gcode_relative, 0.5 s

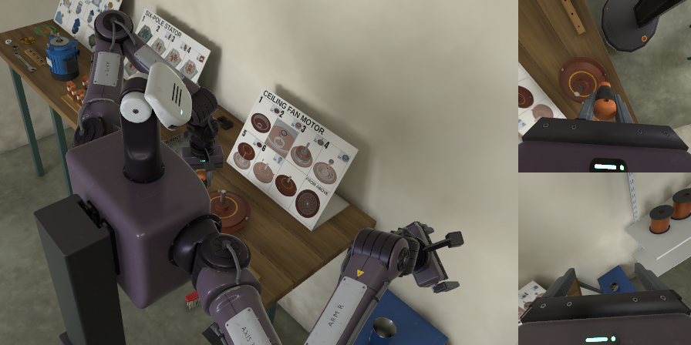R 464 -461 426, 81 -9 -57, -34 -88 -33, 110. L 341 195 205, 2 4 -100, -87 49 1, 31. Base. Camera -334 -700 1266, 53 52 -67, 75 -65 9

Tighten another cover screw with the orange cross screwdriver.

T1 G91 G1 X0.0 Y0.2 Z0.1
T2 G91 G1 X-1.7 Y-0.5 Z4.5 A-0.2 B-0.2 C44.9 S21.9
